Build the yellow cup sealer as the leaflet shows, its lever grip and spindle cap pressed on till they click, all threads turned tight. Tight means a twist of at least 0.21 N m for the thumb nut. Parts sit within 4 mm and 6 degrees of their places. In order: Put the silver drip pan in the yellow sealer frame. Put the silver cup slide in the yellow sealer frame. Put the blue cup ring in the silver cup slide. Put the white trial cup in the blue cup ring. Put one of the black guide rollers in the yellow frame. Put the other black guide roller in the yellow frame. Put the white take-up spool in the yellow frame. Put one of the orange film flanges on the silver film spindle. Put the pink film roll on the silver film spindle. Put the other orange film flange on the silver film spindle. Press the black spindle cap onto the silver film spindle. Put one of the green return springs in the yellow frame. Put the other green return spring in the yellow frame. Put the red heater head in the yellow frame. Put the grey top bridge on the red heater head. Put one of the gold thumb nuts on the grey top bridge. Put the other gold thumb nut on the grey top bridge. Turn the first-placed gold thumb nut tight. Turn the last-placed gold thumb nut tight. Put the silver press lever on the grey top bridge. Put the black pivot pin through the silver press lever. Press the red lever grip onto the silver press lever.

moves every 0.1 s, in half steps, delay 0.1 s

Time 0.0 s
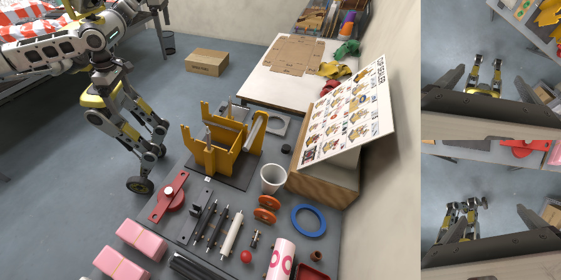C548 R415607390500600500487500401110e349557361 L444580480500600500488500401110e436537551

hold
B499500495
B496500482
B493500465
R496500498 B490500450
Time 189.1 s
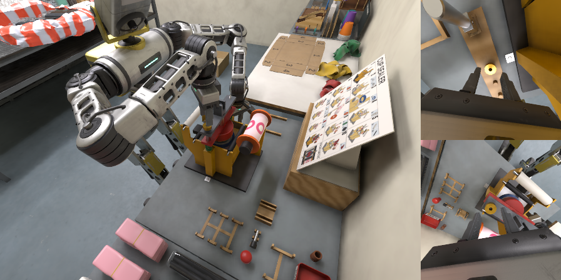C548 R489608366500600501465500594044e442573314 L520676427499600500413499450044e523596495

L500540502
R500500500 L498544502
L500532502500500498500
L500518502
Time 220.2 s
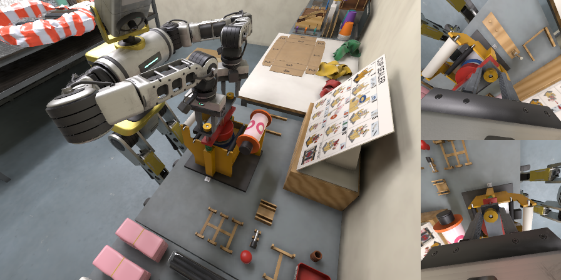C548 R489618365499600500409499542039e437558316 L511618408500600501599500513039e527579476

R500500500500438500500 L498500500500438500500e498488500
R500500500500406500500e504514496 L500500500500406500500
R500500500500390500500 L502500500500388500500
R502500500500382500500e504514496 L500500500500382500500
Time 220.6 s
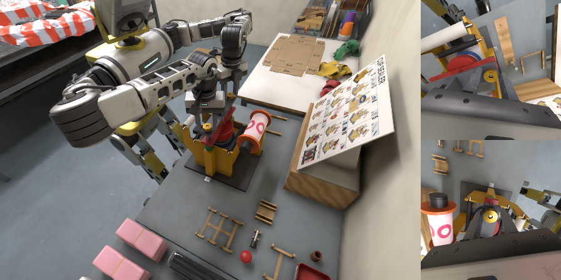C548 R489618365499600500400499493039e437560315 L511618408500600501581500559039e526577477

R502502500500380500500 L500502500500380500500
R500500500500380500500 L500500500500380498500
R500500500500380500500 L500500500500380498500e498486504
R500500500500380500500 L500500500500380500500
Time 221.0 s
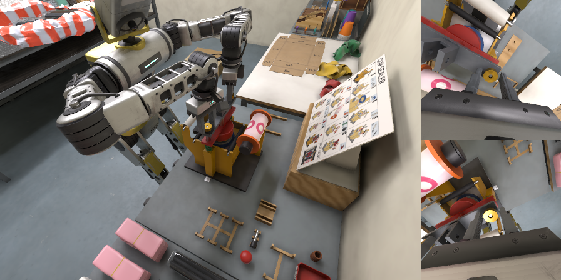C548 R489618365500600500451500413039e438565314 L511618408500600500495500600039e526574478

R500500500500380500500e502510498 L500500500500380500500
R500500500500378502500 L500500500500378500500
R502500500500378500500 L498500500500380500500e496480502
R502500502500380500500 L500500500500380500500
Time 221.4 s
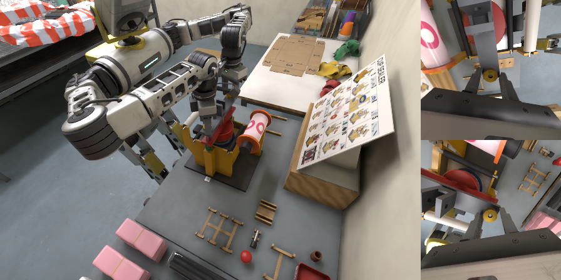C548 R489618365500600500536500407039e439568314 L511618408500600500420500560039e526571478

R500500500500380500500 L500498500500380500500
R500500502500380500500e504512500 L500500500500380500500
R500500500500380500500 L500500500500380500500e496482502
R500500502500380500500 L500500500500380500500
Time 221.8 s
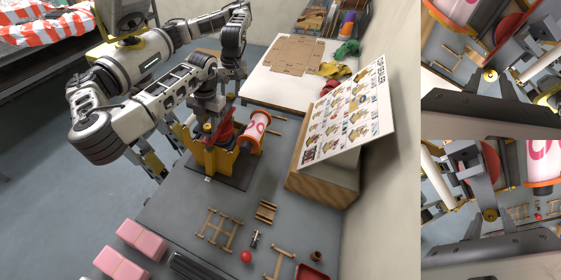C548 R489618365500600500595500469039e440571314 L511618408500600500403500476039e525568478

R498500500500380500500 L500500500500378500500
R498500500500380500500 L500500498500378500500e494480500
R500500500500380500500e502508500 L500500498500380500500
R500500500500380500500 L500498500500380500500
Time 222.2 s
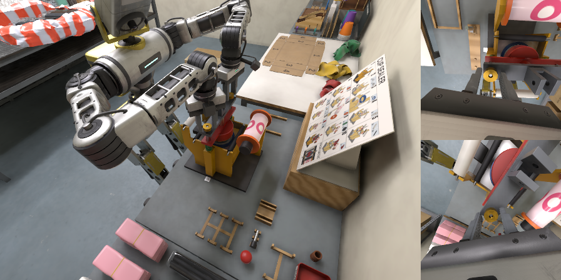C548 R489618366500600500585500553039e441574313 L511618408500600501457501410039e524564478

R500500500500380500500 L500500500500380500500
R498502500500378500500 L500500500500380500500
R500500500500378500500e502508500 L500500500500380498500e492478502
R500500500500390500500 L500500500500390498500
